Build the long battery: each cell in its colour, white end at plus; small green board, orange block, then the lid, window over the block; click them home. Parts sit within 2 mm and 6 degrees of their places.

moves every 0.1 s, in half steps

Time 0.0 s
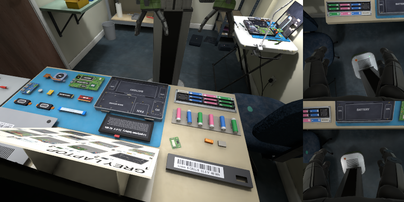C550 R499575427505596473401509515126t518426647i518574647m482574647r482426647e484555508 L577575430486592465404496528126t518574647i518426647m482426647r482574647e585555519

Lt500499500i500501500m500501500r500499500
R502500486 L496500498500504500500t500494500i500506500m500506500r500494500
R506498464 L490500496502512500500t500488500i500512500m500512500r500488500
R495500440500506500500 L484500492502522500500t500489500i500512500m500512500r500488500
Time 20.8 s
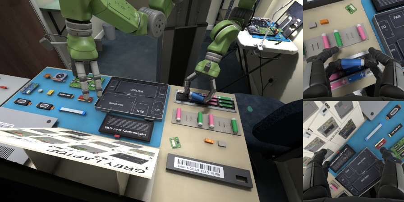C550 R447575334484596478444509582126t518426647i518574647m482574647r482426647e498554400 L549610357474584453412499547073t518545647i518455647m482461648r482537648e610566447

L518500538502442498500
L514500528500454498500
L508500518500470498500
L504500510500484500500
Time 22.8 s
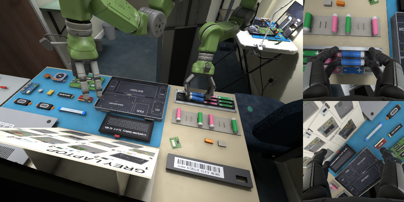C550 R447575334484596478444509582126t518426647i518574647m482574647r482426647e498554400 L552616362490585448402500519074t518545647i518455647m482457648r482543648e613566448

Li500499500m500492500r500509499
Lm500501499r500499499
Lm500505499r500494499
Lm500505499
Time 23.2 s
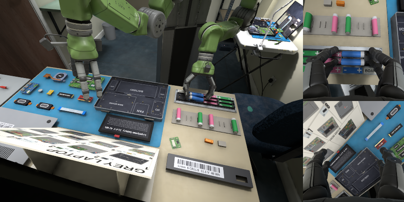C550 R447575334484596478444509582126t518426647i518574647m482574647r482426647e498554400 L552616362490585448402500519075t518545647i518454647m482452647r482549647e613566448

hold
hold
L500486488i500503500m500502500r500498500
L500474470498500500500t500494500i500508500m500508500r500493500
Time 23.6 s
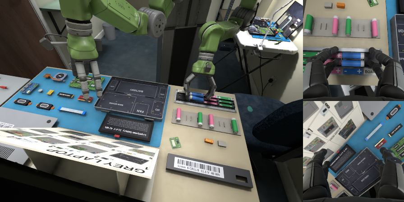C550 R447575334484596478444509582126t518426647i518574647m482574647r482426647e498554400 L552614360490585448402500519074t518545647i518456647m482455647r482546647e613566447

L499480436496500500500t500490500i500512500m500512500r500489500
L499492406494500502500t500490500i500512500m500512500r500488500
L499496396494500502500t500488500i500512500m500512500r500488500
L499498400494502500500t500488500i500512500m500512500r500488500
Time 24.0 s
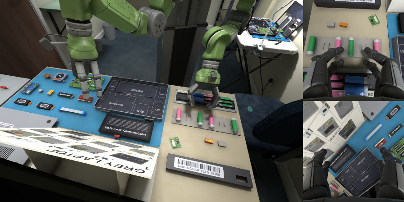C550 R447575334484596478444509582126t518426647i518574647m482574647r482426647e498554400 L552612340489583445402500519046t518532647i518470647m482469647r482532647e604567439

L499498420t500487500i500512500m500512500r500487500
L501496446496500500500t500494500i500506500m500506500r500493500
L502496474t500494500i500505500m500506500r500494500
Lt500495498i500506498m500506498r500494498
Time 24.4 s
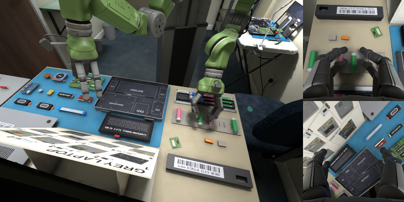C550 R447575334484596478444509582126t518426647i518574647m482574647r482426647e498554400 L552612329489582444402500519027t518521647i518479647m482478647r482522647e599566430

Lt500488496i500516495m500516495r500484495
Lt500499500i500501500m500501500r500498500
Lt500503501
hold
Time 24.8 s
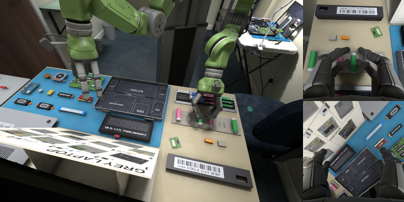C550 R447575334484596478444509582126t518426647i518574647m482574647r482426647e498554400 L552612330489582444402500519020t518519646i518483646m482482646r482518646e599566430

Li500496501
hold
L502502504r500501500
L500518504
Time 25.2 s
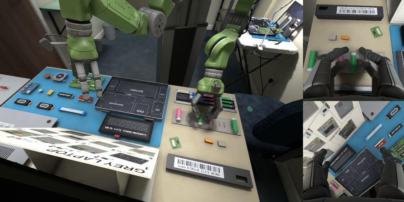C550 R447575334484596478444509582126t518426647i518574647m482574647r482426647e498554400 L552613330489582444402500519024t518520646i518480647m482481646r482519647e599566430

L500534504500500502500
L500534502
L500528502
L500516502
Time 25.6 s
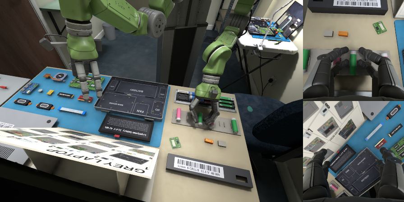C550 R447575334484596478444509582126t518426647i518574647m482574647r482426647e498554400 L551620330489582444402500519024t518520646i518480647m482481646r482520647e599567430

hold
hold
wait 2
Lm500509499r500490499
hold
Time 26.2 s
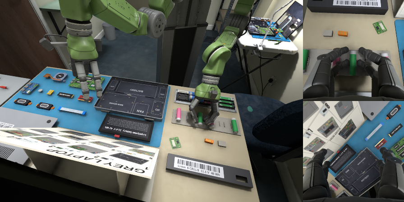C550 R447575334484596478444509582126t518426647i518574647m482574647r482426647e498554400 L551620330489582444402500519024t518520646i518480647m482484646r482516646e599568430

Lm500508500r500493500
Lm499504500r499497500
Lm499503500r499497500
L502502502m499503500r499497499
Lm499502500r499497499
Lm498502500r499497499
Lm498502500r499497499
Lm498501500r499497499
Lm498501500r499497499
Lm498500500r499497499
L502498502m498500500r499497499
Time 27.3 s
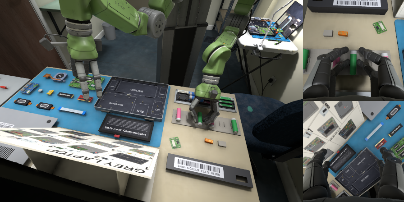C550 R447575334484596478444509582126t518426647i518574647m482574647r482426647e498554400 L551619330489582444402500519024t518520646i518480647m482484647r482516647e599568430

L502478502500502500500m498500501r499497500
L506456504498506500500m497501500r499497499
L522454514498526500500m497503500r499497499
L540468528500548500500m497504500r499498499
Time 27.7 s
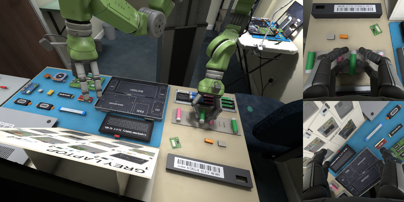C550 R447575334484596478444509582126t518426647i518574647m482574647r482426647e498554400 L553613331484582445404500528024t518520646i518480647m482483648r482515647e601567433

L548482533502562500500m497505500r499498500
L550492533500566500500m497505500r499498500
L550498531500568500500m497504500r499497499
L550500531500568500500
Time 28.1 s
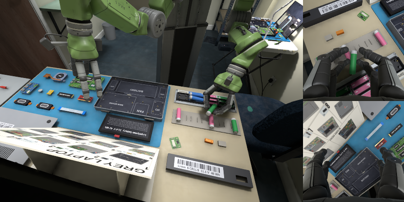C550 R447575334484596478444509582126t518426647i518574647m482574647r482426647e498554400 L563611338461582458427500568024t518520646i518480647m482484650r482516648e605566439

L550500531500568500500
L548500531500566500500e502502468
L548500531500568500500e503500456
L548500531500568500500e507494450
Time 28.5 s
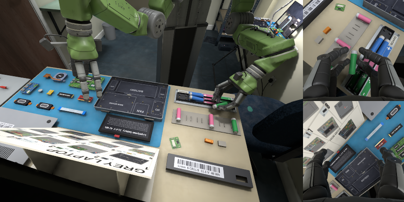C550 R447575334484596478444509582126t518426647i518574647m482574647r482426647e498554400 L573611346445581482469500595024t518520646i518480647m482484650r482515647e605567434

L548498531502566498500e509488446
L544500529502562498500e511488448
L534502522502548498500
L524502516502534498500
